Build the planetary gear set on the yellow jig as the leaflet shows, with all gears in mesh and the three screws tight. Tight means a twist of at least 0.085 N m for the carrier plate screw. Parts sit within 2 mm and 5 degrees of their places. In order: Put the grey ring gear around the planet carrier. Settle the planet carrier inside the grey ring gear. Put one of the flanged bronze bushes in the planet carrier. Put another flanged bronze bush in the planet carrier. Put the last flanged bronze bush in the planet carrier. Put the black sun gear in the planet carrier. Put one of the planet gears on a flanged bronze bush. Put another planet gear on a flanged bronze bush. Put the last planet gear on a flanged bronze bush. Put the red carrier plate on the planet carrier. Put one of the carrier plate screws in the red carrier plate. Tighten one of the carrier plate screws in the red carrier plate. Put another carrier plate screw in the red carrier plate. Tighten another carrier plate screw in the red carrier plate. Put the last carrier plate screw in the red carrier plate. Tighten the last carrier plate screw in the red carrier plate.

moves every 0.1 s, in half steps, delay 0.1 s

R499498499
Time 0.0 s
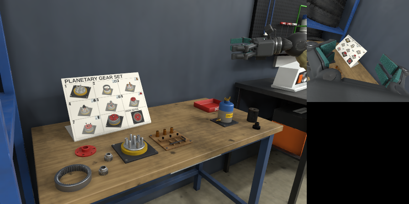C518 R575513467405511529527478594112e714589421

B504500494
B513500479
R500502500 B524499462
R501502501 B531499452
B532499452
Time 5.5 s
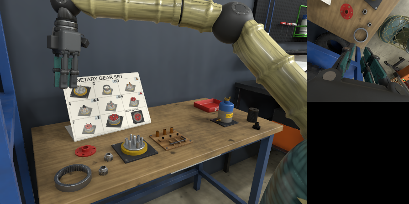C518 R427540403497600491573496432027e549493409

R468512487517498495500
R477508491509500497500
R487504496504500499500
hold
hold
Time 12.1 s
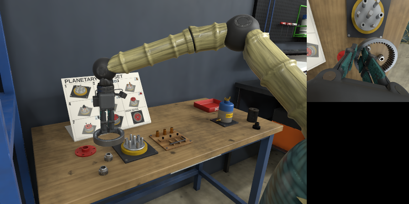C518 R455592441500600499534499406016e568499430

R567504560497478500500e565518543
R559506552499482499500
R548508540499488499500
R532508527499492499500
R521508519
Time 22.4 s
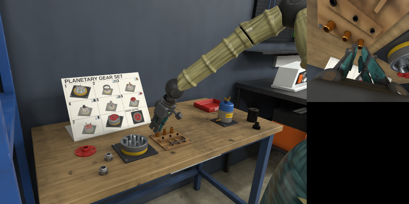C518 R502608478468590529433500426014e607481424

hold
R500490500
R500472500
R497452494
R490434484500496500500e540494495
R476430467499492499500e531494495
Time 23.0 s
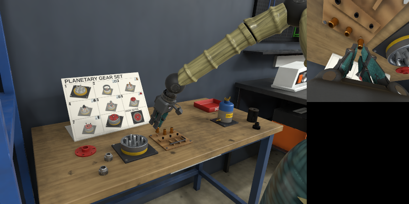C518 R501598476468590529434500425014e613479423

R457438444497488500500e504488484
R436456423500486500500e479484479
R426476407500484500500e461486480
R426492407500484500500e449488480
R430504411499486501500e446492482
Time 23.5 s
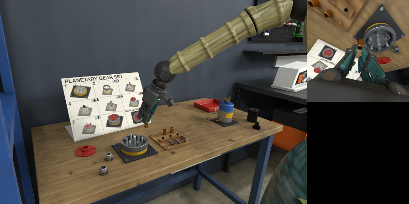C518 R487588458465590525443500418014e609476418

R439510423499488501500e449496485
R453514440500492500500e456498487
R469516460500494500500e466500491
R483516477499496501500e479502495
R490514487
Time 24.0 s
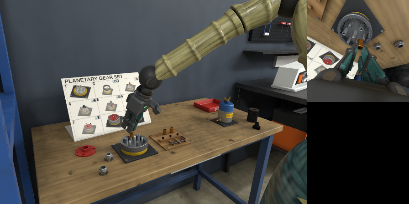C518 R473592441463591521450500413014e595474413

R496510496
R499506499
hold
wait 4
R500502500
R499506501
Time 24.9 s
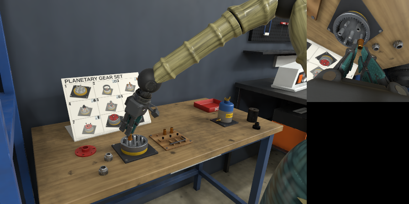C518 R473593440463590521450500413014e593474413

R497510500
R497510500
R500510500
R500510500
R500510500499500501500
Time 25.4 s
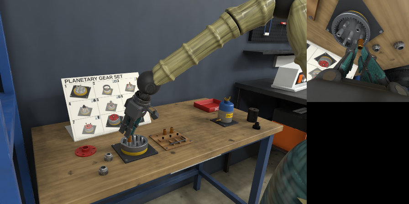C518 R472596441463591521450500413014e592475413

R500508500
R500508500
R500510500
R500510500
R500510500
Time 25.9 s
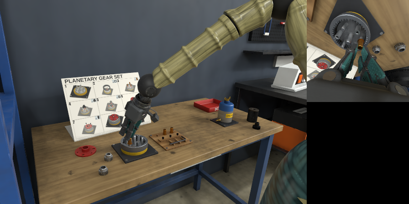C518 R472598441463590520450499413014e590475414

R500510500
R499510499
R500510500
R500510500
R500510500
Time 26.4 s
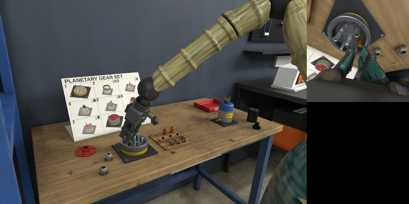C518 R473601441462590520450499413014e589476413

R500510500
R499508499
hold
hold
R500500500
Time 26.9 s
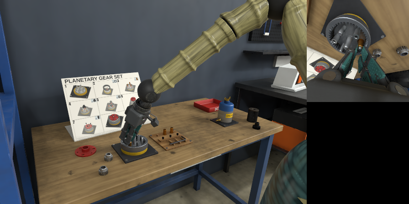C518 R472603440463590521450499413014e587476413

hold
hold
hold
R499500499500500500510
R500500500500500500509
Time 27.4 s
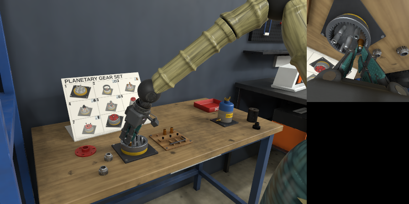C518 R473603441463590520450499413014e587476413

R500500500
hold
R499494499
R499478499
R501462501
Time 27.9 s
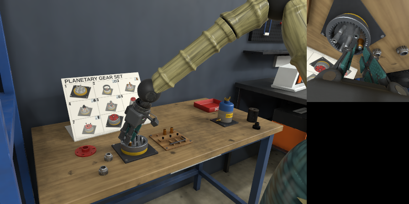C518 R472602440462590520450499413023e588476413

R503456503
R511456514
R529464539500504500500e551500515
R552472564500510500500e559502521
R568482584500514500500e563504522
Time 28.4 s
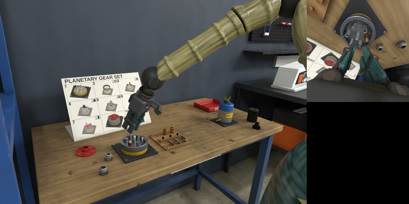C518 R479591449463590522447499415023e601475416

R577490593501518499500e562506518
R579498596501520499500
R579506596501518499500
R577514593501518499500e542512518
R567522583501516499500
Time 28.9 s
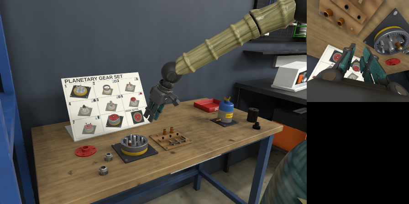C518 R498590472467590527435499424023e614477420

R550530563501512499500
R531532540501508499500
R517528520
R508522509
R503516503500502500500
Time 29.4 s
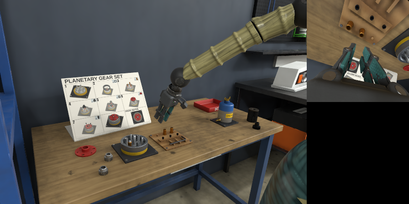C518 R509598485470590530429500430023e618480424

R500510500
hold
hold
hold
R504510493
R510520487
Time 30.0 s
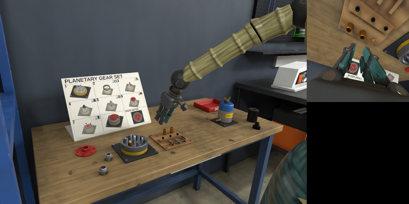C518 R509600485470590530428500430023e616480424

R509528489e490498498
R504528493e487502501
R503526497e486502503
R501518499e489502503
R500508497e496502501
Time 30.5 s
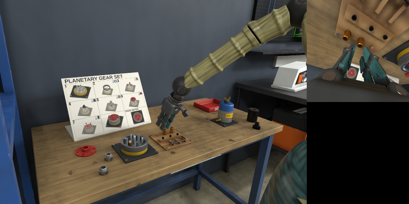C518 R511607484470590530428500430023e613480424

R499502499e499502501
hold
hold
hold
R500500500501500501477
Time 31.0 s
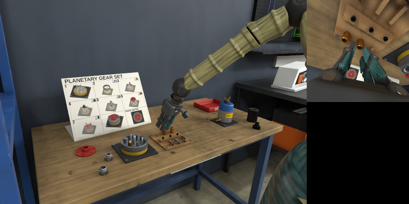C518 R511608483470590530428500430023e613480424

hold
hold
hold
R499490499
R499474499
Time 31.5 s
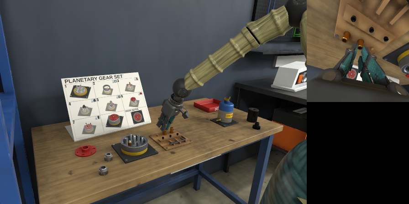C518 R511607483470590531428500430014e613480424

R497456494499494499500
R492442486497486497500e556510512
R479442470499474496500e556518521
R461450446499460496500
R443464424497448497500
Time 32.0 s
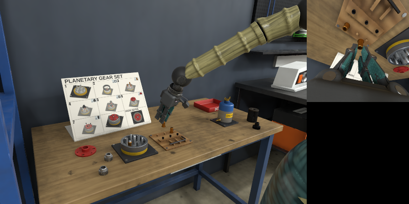C518 R507595478468591526440501420014e623481425

R433480411497438497500
R433492409497438500500e504552550
R436500414499444504500e497552548
R447506426497454506500
R457508441499468504500
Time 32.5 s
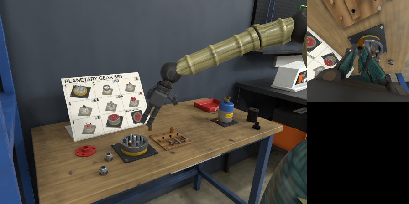C518 R489591453460591503492500400014e624494437

R468508459499480504500
R481508471500488503500
R490510484499494501500
R494508491499496501500
R496506496
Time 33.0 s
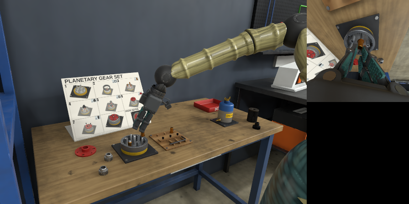C518 R484593447457590498504500400014e621496440

hold
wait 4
R500502500
R500506500499500501500
R501510499
R500512500
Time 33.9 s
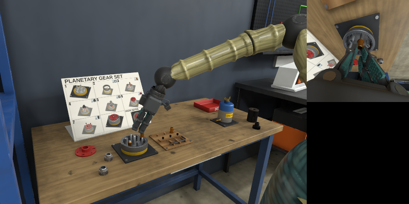C518 R484594447457590498504499400014e621497440

R499510499
R500510500
R500510500
R500510500
R500510500
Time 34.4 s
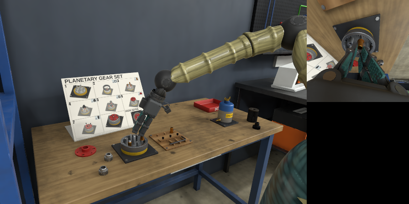C518 R484597447457590497504499400014e620498441

R500510500e498508507
R500512500
R500512500
R499510499
R499510499
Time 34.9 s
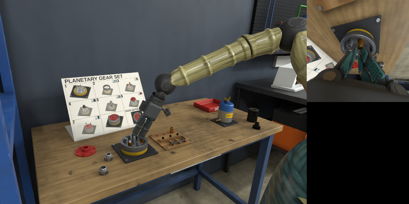C518 R484600447457590497504499400014e619499442

R500512500
R500512500
R500508500
hold
hold
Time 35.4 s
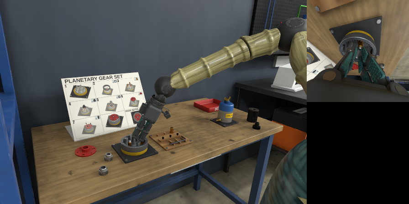C518 R484603447457590497504499400014e618500442

R500500500
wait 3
R500500500500500500510
R500500500500500500509
hold
hold
R497494500
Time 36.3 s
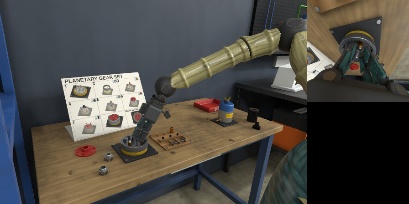C518 R484603447457590497504499400023e618500443

R499480501
R506468509501504499500
R522464526503514497500
R538470550503526494500
R557478576503542494500e525458462
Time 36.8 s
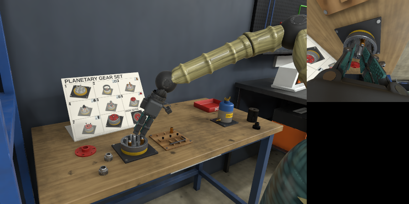C518 R486597449458591500499500400024e621496440

R570488591503554494500e520452455
R575494597503562497500e512450452
R572498597500564500500
R571504593500560503500
R567510586503552503500
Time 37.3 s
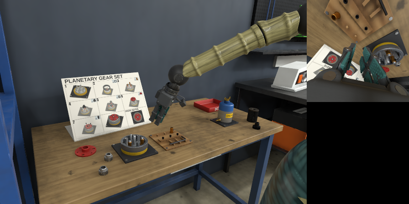C518 R504594474465592520451501413024e626485429

R553512569503538503500e486480480
R536516549501526501500e490494493
R522518531503516500500e487496496
R510516516503508500500e486496497
R504512504e486496497
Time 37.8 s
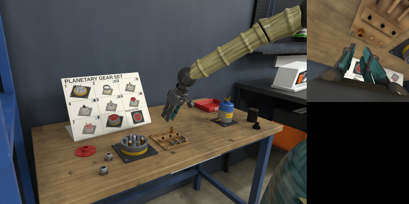C518 R517598491471590531426500433024e624481425

R501508501500502500500
hold
R500500500
hold
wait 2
R506510492
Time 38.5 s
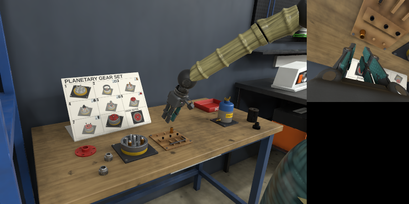C518 R518600491472590532424500435024e622480425

R511520486
R509528489
R506532492
R501528496
R501516499
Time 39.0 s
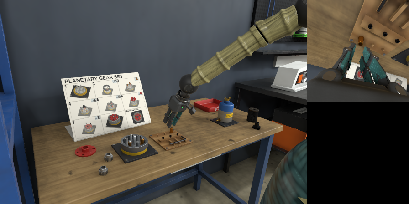C518 R520606489472590532424500434024e619480424

R501508499
hold
hold
hold
R497498500
R496498501500500500477
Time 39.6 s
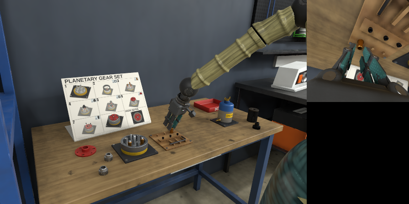C518 R520608489472590532424500435024e618480424

hold
hold
hold
R500496500
R500482500e514500500
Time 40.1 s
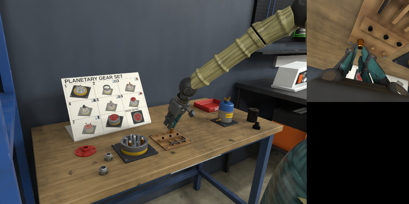C518 R520608489472590532424500435015e618480424

R499464499e523496495
R490448493e521490488
R478440483500502500500e512484480
R454442467e485478473
R430452448500504500500e457476470
